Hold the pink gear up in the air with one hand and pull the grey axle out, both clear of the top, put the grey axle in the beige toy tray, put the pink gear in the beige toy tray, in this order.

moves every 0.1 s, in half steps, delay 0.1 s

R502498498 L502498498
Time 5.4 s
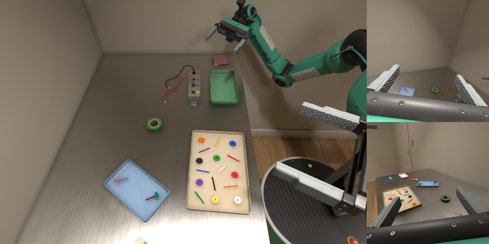C553 R528622431443507418418486556110e620685460 L533567293417507555555500583110e587644218

hold
Re503496496 L502500498e504502501
Le508502500
Re508490489 Le513502498
R502500498e511488488 Le515500499
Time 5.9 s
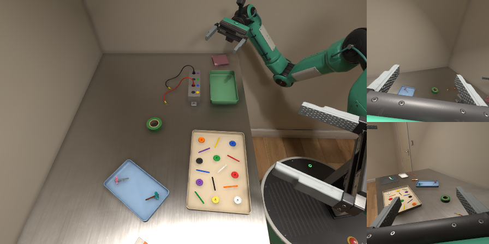C553 R528622431443507418418486556110e621685459 L533567293417507555555500583110e588644218

Re513484486 Le519500498
R502500500e515482485 Le523500498
Re516478483 L504500499e525498497
Re518476481 Le529498498
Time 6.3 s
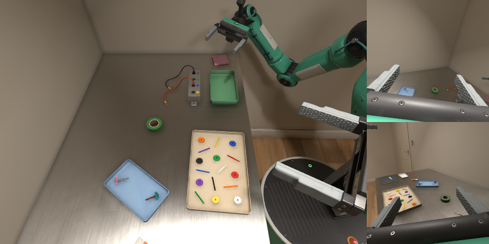C553 R528622431443507418418486556110e623681456 L533567293417507555556500583110e591643218

Re518472481 Le531496498
Re518472481 Le531496498
Re516470483 L502500498e531494500
R502498498e516470483 Le533494500
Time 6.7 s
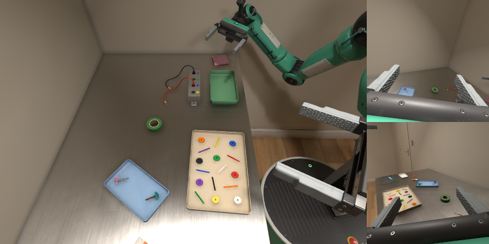C553 R528622431443507418418486556110e627676452 L533567293417507555556500583110e597642217

Re516468483 Le533492500
Re513470484 Le533492500
R502498500e513474486 L503498496e529492500
Re511476488 Le526492501
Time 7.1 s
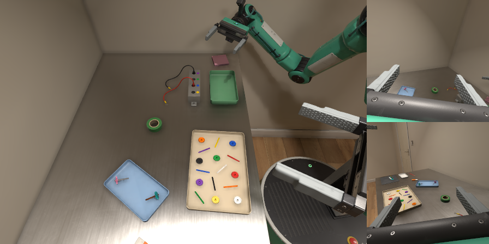C553 R528622431443507418418486556110e631670448 L533567293417507555556500583110e604640217

Re508478489 Le522492500
Re506482491 Le518492502
hold
R502496498e503492496 Le506496501
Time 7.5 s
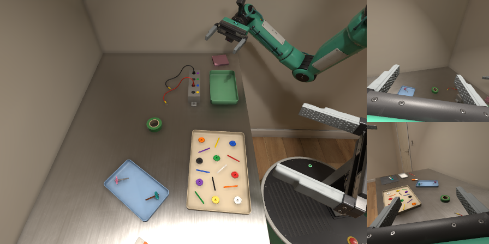C553 R528622431443507418418486556110e633665446 L533567293417507556556500583110e609638217

hold
hold
hold
hold
R477510465503508496460
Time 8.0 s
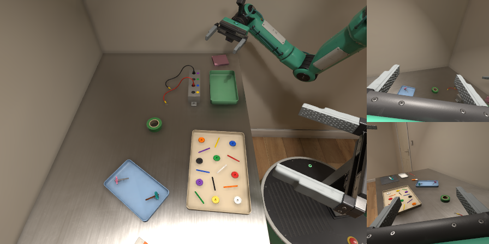C553 R528622431443507418418486556110e633664446 L533567293417507556556500583110e610638217

R453522429504514491460
R441528410505518487460 L502498498
R439528408507518487460e473512462
R439528408507518487466e466514456
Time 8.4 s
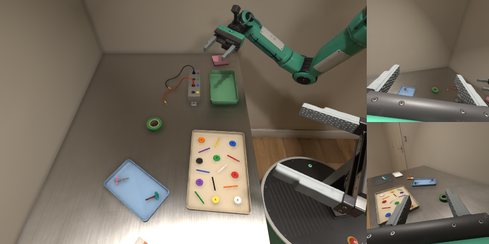C553 R519626420437513423422489562058e631666442 L533567293417507555556500583110e609638217

R439528408505518487500e462512454
R441528410505520487500e459512449
R439528410507520487500e455510440
R439530408507520487500e450508433
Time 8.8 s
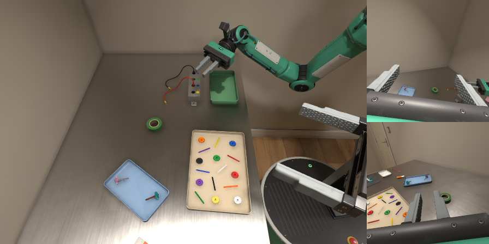C553 R506632401430522432430494571024e624668432 L533567293417507556556500583110e609638217

R439530408505518485500e448506424
R441530410505518485500e448504416
R441528410507518487500
R439530410507520487500
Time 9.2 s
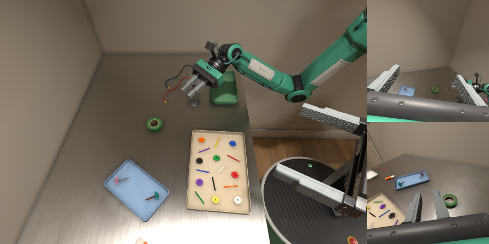C553 R492639382424532443439498579024e613670417 L533567293417507555556500583110e609638217

R439530410507520487500
R441530410507520487500
R442526413505518487500
R455518430504514489500e445474497
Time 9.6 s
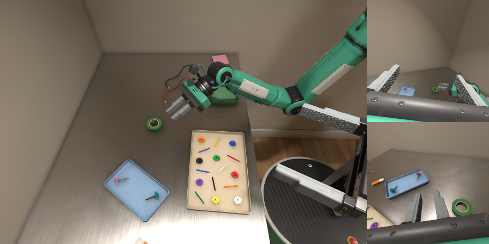C553 R479646363421542455450499587024e603668399 L533567293417507555556500583110e609638217

R468512447504510493500e426462612
R475512462504508493500e401432678
R478516465502506492500e384396672
R477520465502508492500e377368634
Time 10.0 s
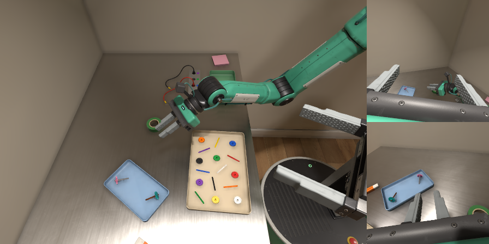C553 R471648350420548463458499591024e589659413 L533567293417507556556500583110e610638217

R475524464502510490500e388366577 L502498498
R471522463502510490500e408392520
R469518461502510490500e433430476
R465518450504510491500e447456438
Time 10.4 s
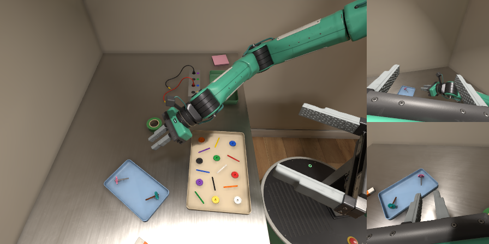C553 R464653342421553469464500593024e567635431 L533567293417507556556500583110e610638217

R459518439504512489500e452462415
R469514451504510493500e463470429
R488504477
hold
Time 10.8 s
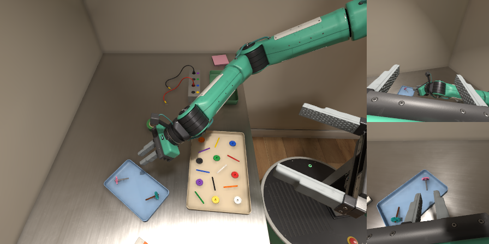C553 R456657331422558477472500596024e557627418 L533567293417507555556500583110e609638217

hold
L503498505
hold
hold
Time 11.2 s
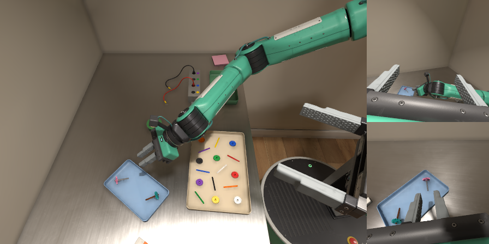C553 R456657330422558477472500596024e557627417 L533567293417507555556500583110e609638217

L502498500
R502496502
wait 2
R502498500
R495504497
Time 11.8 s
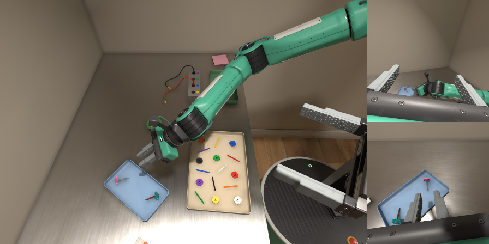C553 R456657330422558477472500596024e557626417 L533567293417507556556500583110e609638217

R470526488500498500500
R447546481500496500500
R434556474500496500500
R436556475500496500500
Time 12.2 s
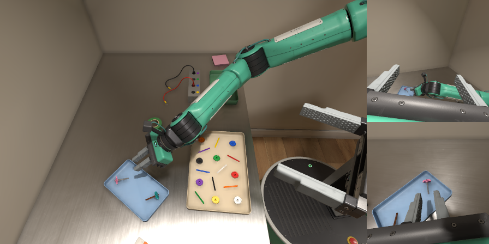C553 R450662328423559476470499596024e556626411 L533567293417507555556500583110e609638217

R451550482
R467538489
R479528494
R488520498
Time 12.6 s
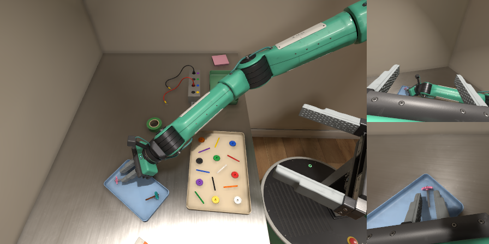C553 R439673324423559475468499595024e554623395 L533567293417507556556500583110e609638217

R496510501
hold
hold
hold
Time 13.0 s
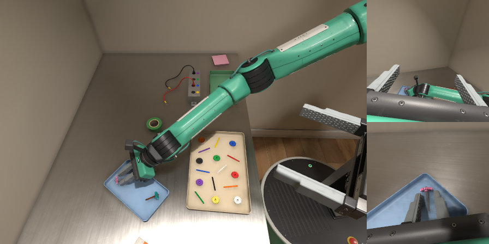C553 R437677323423559475468499595024e554623390 L533567293417507556556500583110e609638217

hold
hold
R505496503
hold
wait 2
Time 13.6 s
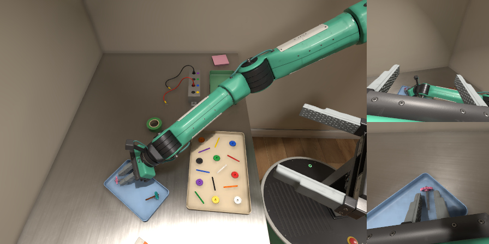C553 R437676323423559475468499595024e554623391 L533567293417507556556500583110e609638217

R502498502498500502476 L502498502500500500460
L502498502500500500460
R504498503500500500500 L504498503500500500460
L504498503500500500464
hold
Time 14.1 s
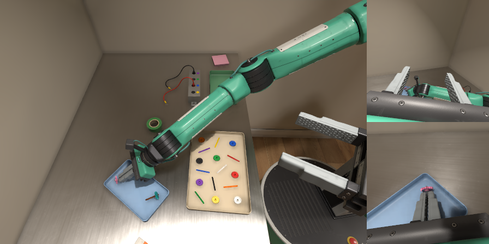C553 R437677323423559474468500595003e554623391 L533567293417507556556499583062e609638217

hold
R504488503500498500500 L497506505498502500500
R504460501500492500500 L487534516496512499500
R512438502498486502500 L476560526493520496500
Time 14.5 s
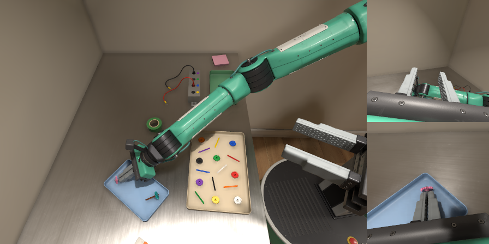C553 R437676323423559474468500595003e554623392 L533568293417507556556500583042e609638217

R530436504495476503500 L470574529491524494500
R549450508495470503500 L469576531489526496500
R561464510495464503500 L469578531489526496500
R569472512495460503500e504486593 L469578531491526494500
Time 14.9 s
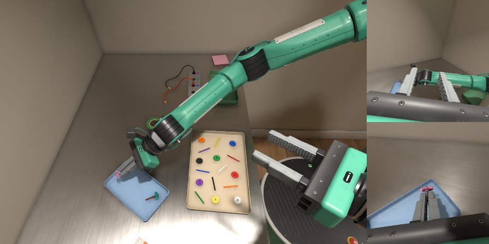C553 R442664324427557462454500589004e553622406 L527582298428514568569503573042e614640215

R573478513494460501500e505478589 L470578529491526494500
R575478513494460501500e506474583 L470576529491528494500
R577478513493460503500e507474575 L472576529489526494500
R576476515493460503500 L472576529489526496500
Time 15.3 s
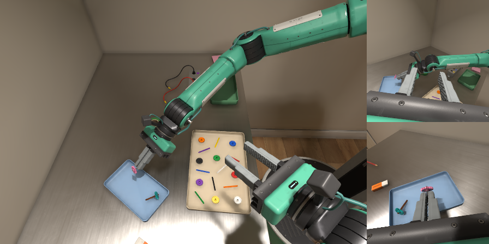C553 R457660326440554442432502573003e555619426 L520599304443521579582504558042e613639216

R578476516495460503500 L472576527489526496500
R578478516495460503500 L472576527491526494500
R578478516495460503500 L470578527489526494500
R576476515493460503500 L472576527489526494500
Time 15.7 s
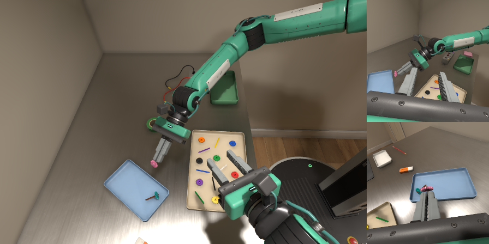C553 R472655329457551425414502551003e558615440 L513615310460529587591504541042e607640221

R578474516493460503500 L476572528489526494500
R578476516493460503500 L480568531489526494500
R578476516495460503500 L483562542489526496500
R580476516495460503500 L490554551491524496500
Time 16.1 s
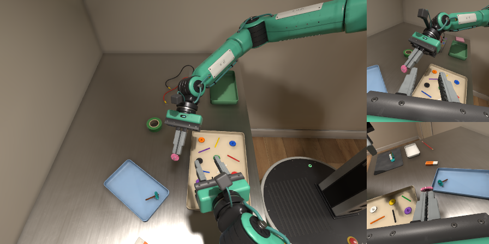C553 R488651333479547414403502525003e565619448 L507631316478537590597502522042e599639229

R578476518495460503500 L498542553491520496500
R568480516495466503500 L503528546493516496500
R539488510496480501500 L505512526496510497500
R514496503
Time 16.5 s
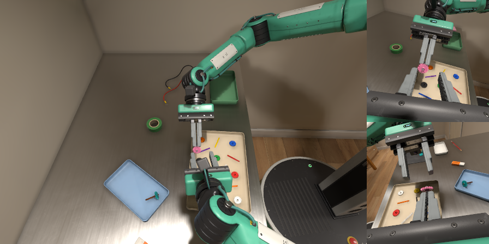C553 R504647336501544410400499498003e569621453 L505641326494543590600500507042e591637239

hold
hold
hold
hold
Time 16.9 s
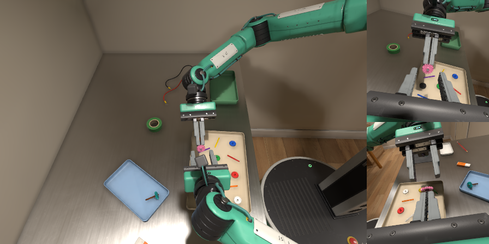C553 R505646337505544410400500495003e569621453 L505641327495543590600500505042e590637240

R500498498
L504496499
hold
hold
L501506516
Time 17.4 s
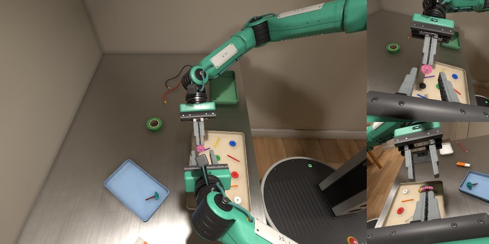C553 R505646336505544410400500495003e569621452 L506641327495544590600500505042e590637239

L497514534
L498516538e489508534
L498510528498500502500e492506527
R502498498 L502504513
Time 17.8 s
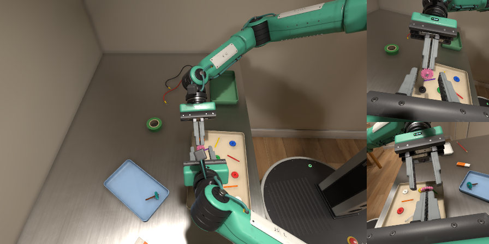C553 R505646336504544410400500495003e569621452 L505644333496543590600500505042e589638243

hold
L502498498
hold
L502498500500500500460
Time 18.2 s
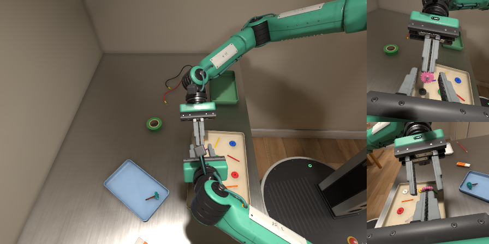C553 R505646336504544410400500495003e569621452 L505645334495544589600500505042e589639245

L502498498500500500460
L502498498500500500466
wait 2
R501500504
R500502508
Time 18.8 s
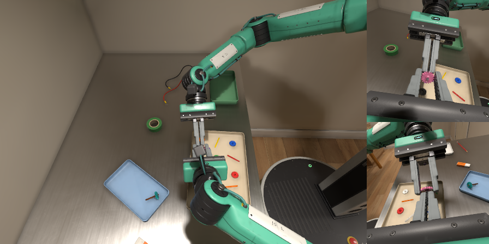C553 R505646336505544410400500495003e569621452 L505645334495544589600500505025e589639245

R501506515
R500508520
R499510524
R500510522
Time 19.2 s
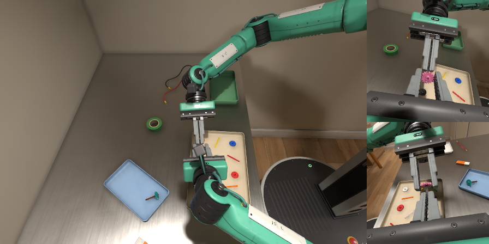C553 R505648339504543410400500495003e570622454 L505645334495544589600500505025e589639245

R502510523
R501512525
R503506517
hold
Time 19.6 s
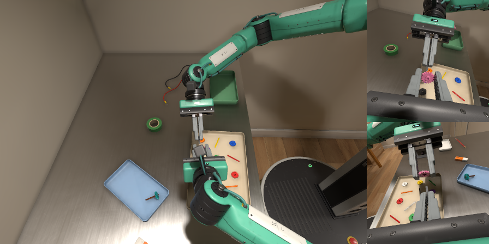C553 R504651345504544410400500495003e572622456 L505645334495544589600500505025e589639245

R502498498
hold
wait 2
R502496498
hold
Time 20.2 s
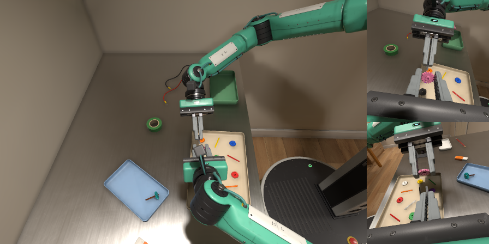C553 R504651345505544410400500495003e573622456 L505645334495544589600500505025e589639245

hold
hold
R532522504513508498500 L519506498492502500500
R561546510525518497500 L535514497480502500500
R578556516531522498500 L546516497476502499500
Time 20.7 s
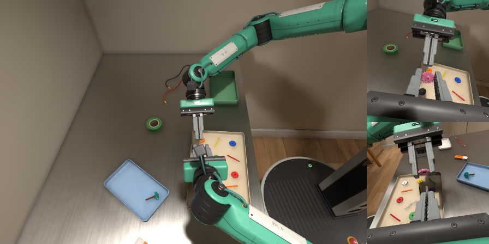C553 R506652345503546411400501497003e574621458 L506645334496546589600500505025e589639244

R580556518533522498500 L546516497474504499500
R576558517533522497500 L544520497474504499500
R568558516529522496500 L542520496473504501500
R547554511523516498500 L542518496475504501500
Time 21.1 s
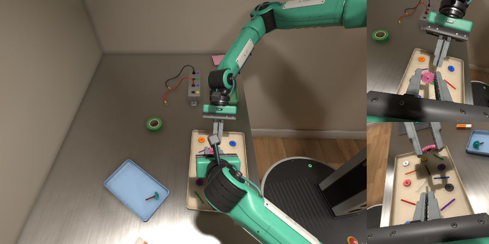C553 R522665349490565425401501514003e578614468 L515649334498562578600500503025e590636239

R525550505515510499500 L540514496478502500500
R512542502509506498500 L525508497486502499500
R504530499504504499500e496508491 L511502498494502499500
R502516500
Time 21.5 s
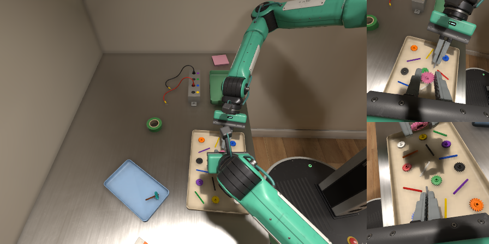C553 R528675350485574434403500523003e579616468 L522653333499573568600501501025e590634236

hold
hold
hold
R502498498502500500510 L502498500
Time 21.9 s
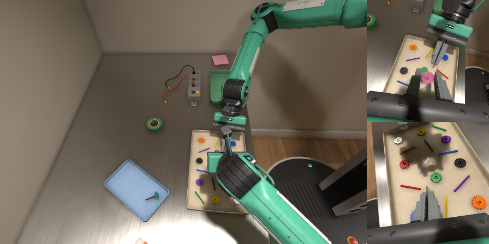C553 R528678350484574435403500523003e579616468 L522653333499574568600501500025e589634236

hold
hold
hold
R502494498
R502476498498500500500
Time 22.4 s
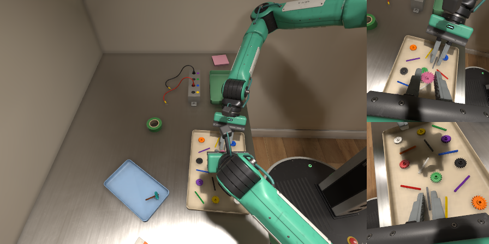C553 R528678350484575435403500523013e579616467 L522653334499574568600501500025e589634236

R496456501498500502500
R472442509496502501500
R448438516493502503500 L506502501
R430442525491504502500 L522520521492500500500
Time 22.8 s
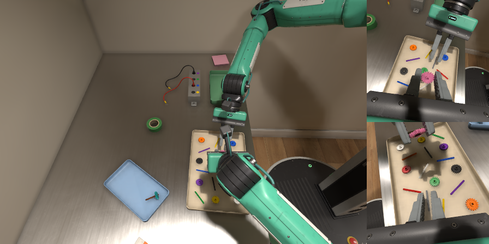C553 R526670351484573434403500524013e579613469 L522653334499574568600501500025e589634236

R421446527491504502500 L541540541484502501500
R421450529491504502500 L552550553480502500500
R419450528493504503500 L556552554478502500500
R421452527493504503500 L553552551480502500500
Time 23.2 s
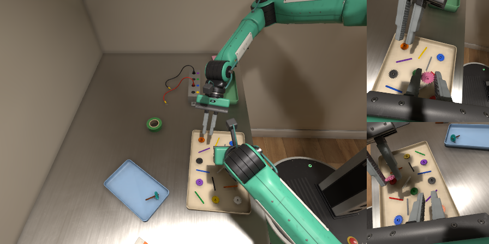C553 R510659357481569430404500526013e577609470 L529660341500580560600501499025e589635240

R428456522493504503500 L546550544482504500500
R458472514 L529548526486502499500
R487488504498500502500 L514542511492500500500e506516522
L508534502
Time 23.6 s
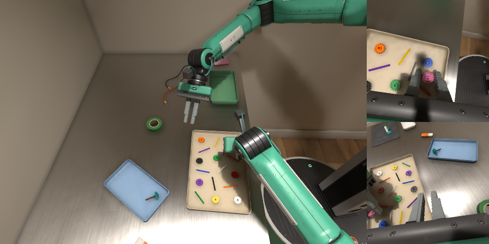C553 R496651362479566428404500529013e575608468 L538672350501587549600500498025e587638247

L504526499
hold
L502504498
hold
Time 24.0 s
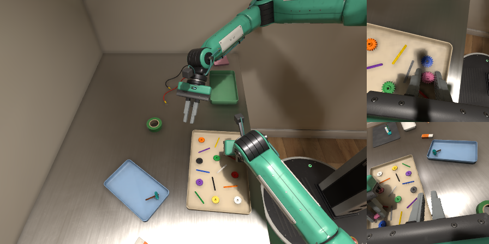C553 R496651362479565427404500528013e575608468 L538678350501588548600500498025e589640248

hold
R502498498500500500519 L502498498500502500510
L502498498500502500507
hold
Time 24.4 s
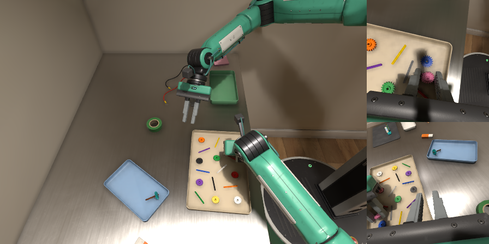C553 R496651362479565427404500528030e575608468 L539678350501588548600500497035e589640248

hold
L502494498
L500472498502498500500
L501448496506498501500
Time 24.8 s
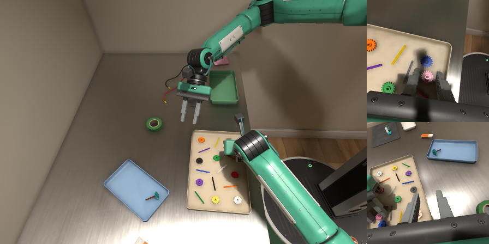C553 R496651362479565427404500528032e575608468 L539677350501588548600500497032e589640248

L500428478516498501500
L500418457527496499500
L501412443533496498500
L502412439535496499500
